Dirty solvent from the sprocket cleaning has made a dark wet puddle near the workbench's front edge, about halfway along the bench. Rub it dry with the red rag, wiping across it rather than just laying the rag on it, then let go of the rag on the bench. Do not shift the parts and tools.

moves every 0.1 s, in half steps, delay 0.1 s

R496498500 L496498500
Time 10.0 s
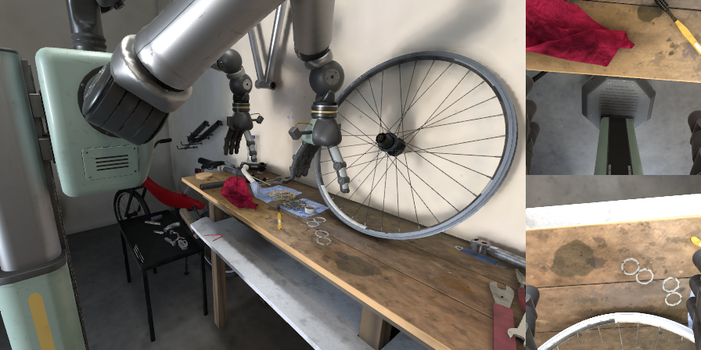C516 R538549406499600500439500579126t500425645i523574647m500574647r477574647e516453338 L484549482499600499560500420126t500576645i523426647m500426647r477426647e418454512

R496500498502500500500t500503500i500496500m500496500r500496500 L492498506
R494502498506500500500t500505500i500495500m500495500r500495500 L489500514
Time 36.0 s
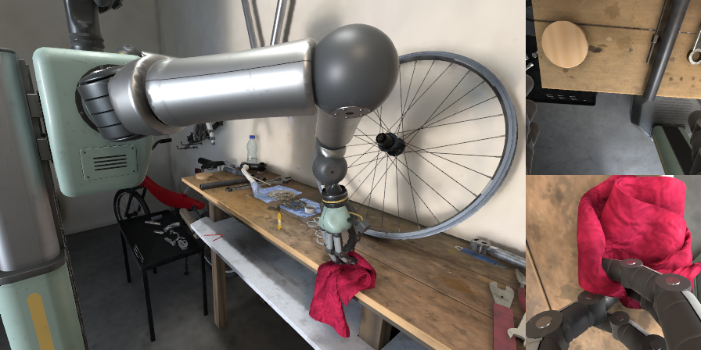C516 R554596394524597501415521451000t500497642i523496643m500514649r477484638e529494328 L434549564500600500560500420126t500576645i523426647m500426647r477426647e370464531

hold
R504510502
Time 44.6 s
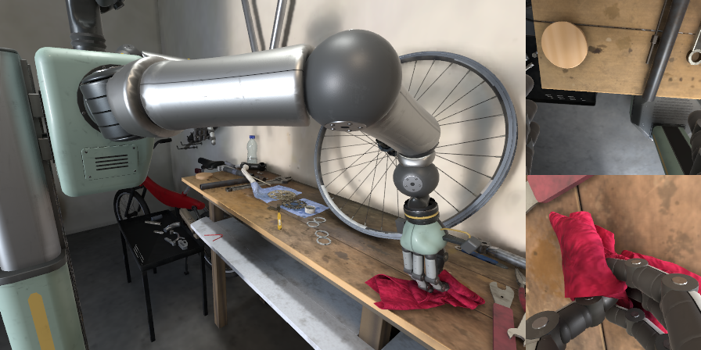C516 R593593369529596496419522446001t500496640i523499642m500515648r477498643e526497320 L435549564500600500560500420126t500576645i523426647m500426647r477426647e369464531

Rt500467502i500528501m500528499r500529501
Rt500484499i500516499m500523498r500529498
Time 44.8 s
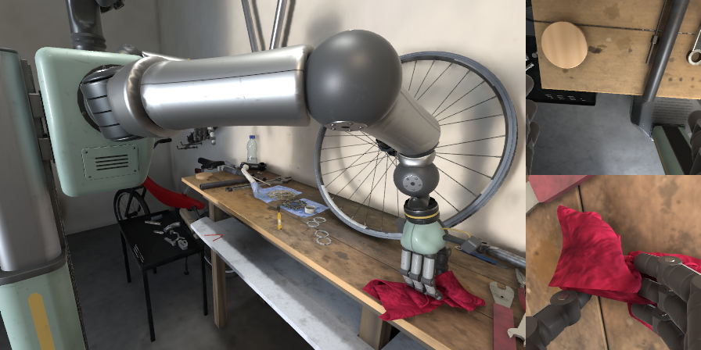C516 R593593369529596496418523447046t500468645i523530647m500531646r477526646e526497320 L435549564500600500560500420126t500576645i523426647m500426647r477426647e369464531

Rt500493499i500508499m500518498r500526497
Rt500499500m500514499r500522498
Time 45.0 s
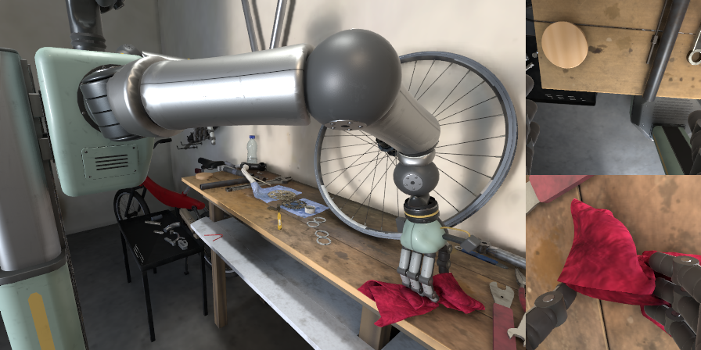C516 R593593369529596496418522447067t500457645i523540647m500542645r477538646e526497321 L435549564500600500560500420126t500576645i523426647m500426647r477426647e369464531

Rm500509500
Rm500505501
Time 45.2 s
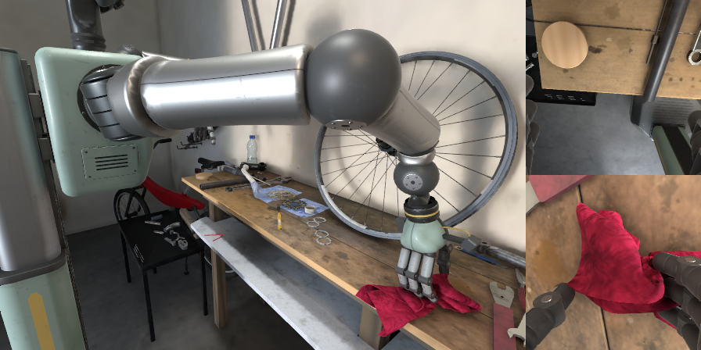C516 R593593369529596496418522447073t500457645i523541646m500548644r477545644e526497321 L435549564500600500560500420126t500576645i523426647m500426647r477426647e369464531

R496506494t500504500i500498500m500498502r500500502
R496504494t500508499i500496500m500492502r500493502
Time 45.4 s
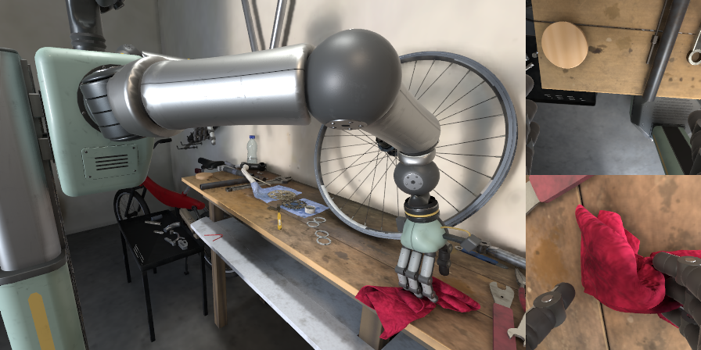C516 R593592369528596496418522447075t500457645i523541646m500549644r477548644e526497321 L435549564500600500560500420126t500576645i523426647m500426647r477426647e369464531

R496502494t500499500i500500501m500496502r500497502
R498502496t500497500i500501500m500494501r500496501
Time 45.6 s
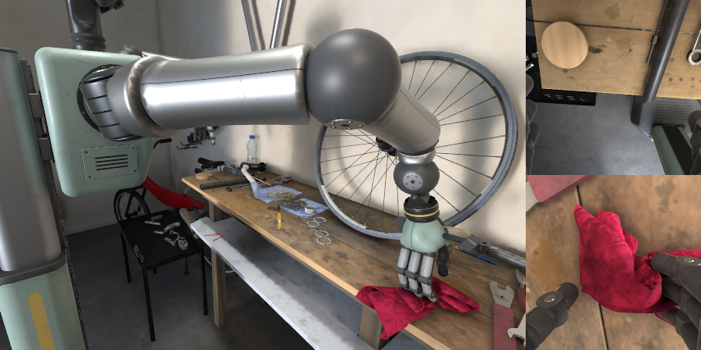C516 R593592369528596496418521447067t500461645i523539646m500546646r477544646e526497321 L435549564500600500560500420126t500576645i523426647m500426647r477426647e369464531

R500498498m500495501r500497501
R500494498t500498500m500495501
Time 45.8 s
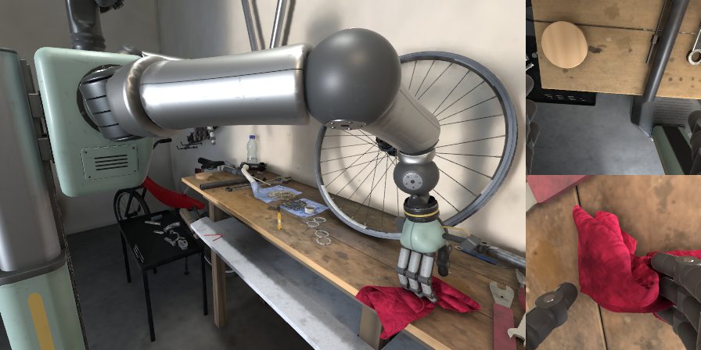C516 R593592369528596496418522447067t500459645i523540647m500544646r477542646e526497321 L435549564500600500560500420126t500576645i523426647m500426647r477426647e369464531

R500490498m500496501r500498501
R498486498
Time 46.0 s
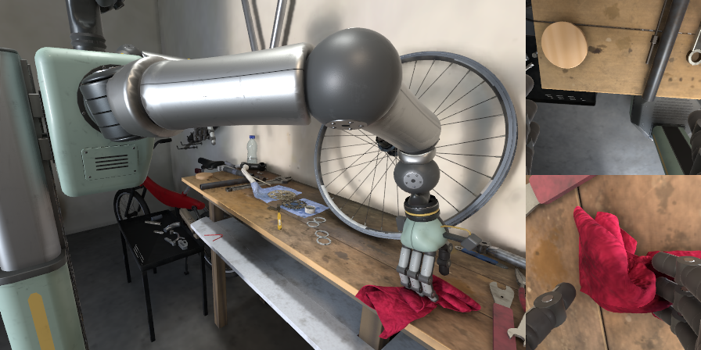C516 R593592369528596496418522447066t500458645i523541646m500541647r477541647e526496321 L435549564500600500560500420126t500576645i523426647m500426647r477426647e369464531

R496476498
R496464496
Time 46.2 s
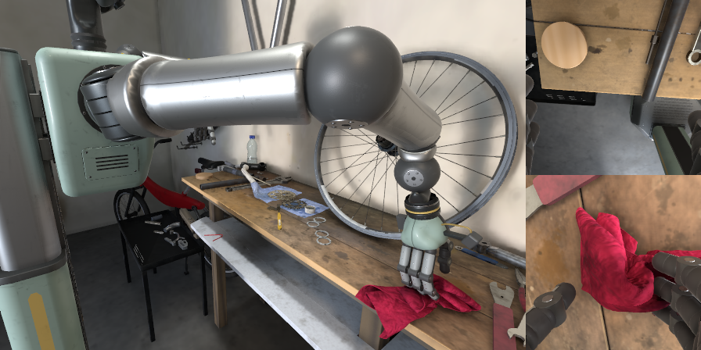C516 R593590369528596496418522447064t500458645i523541646m500540647r477540647e526496320 L435549564500600500560500420126t500576645i523426647m500426647r477426647e369464531

R496452496m500501499r500501499
R492446496
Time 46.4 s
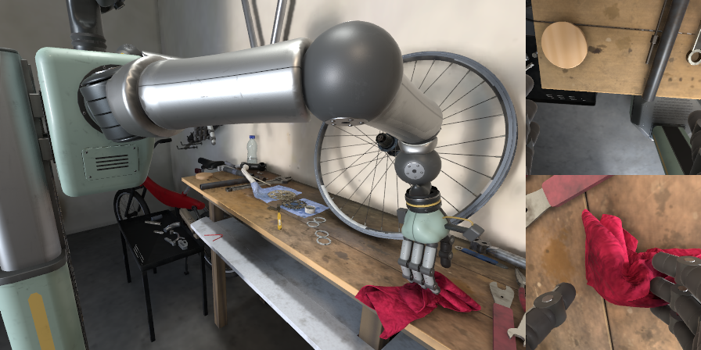C516 R593587369529596496418522447064t500458645i523541646m500539647r477540647e525495319 L435549564500600500560500420126t500576645i523426647m500426647r477426647e369464531

R486440497m500502500
R476440497
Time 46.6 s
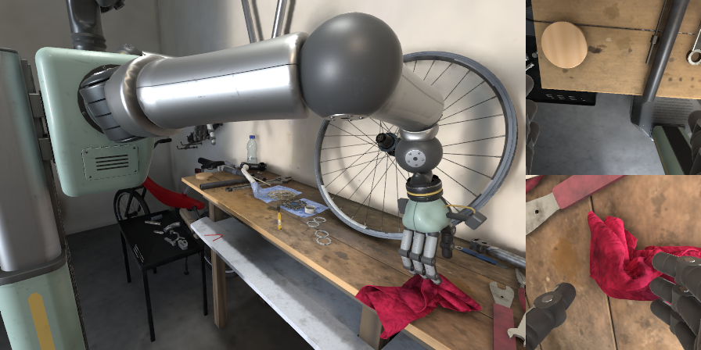C516 R592580368529596496419522447065t500458645i523541646m500540646r477540646e524494318 L435549564500600500560500420126t500576645i523426647m500426647r477426647e369464531

R464442495
R458448494
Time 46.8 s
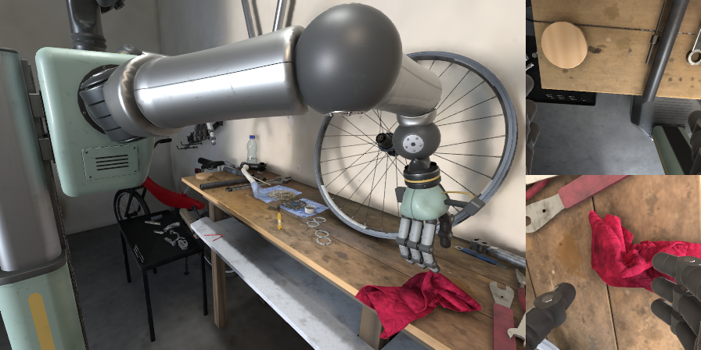C516 R589573368529596496419523446066t500458645i523541646m500541647r477541646e523493316 L435549564500600500560500420126t500576645i523426647m500426647r477426647e369464531

R456458494
R458468496e487484484
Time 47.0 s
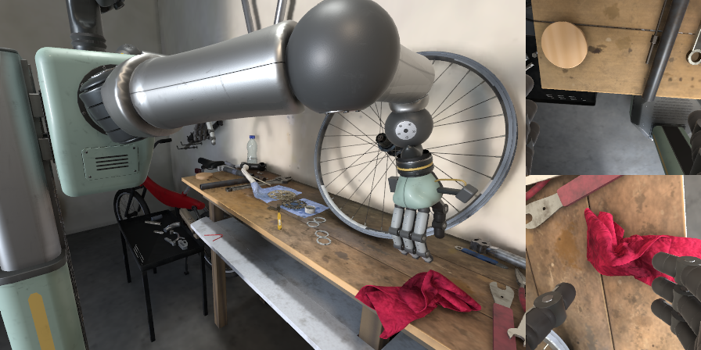C516 R584568367529596496419523447066t500458645i523541646m500541647r477541646e521492313 L435549564500600500560500420126t500576645i523426647m500426647r477426647e369464531

R466478497e490482488
R476484497e494486494
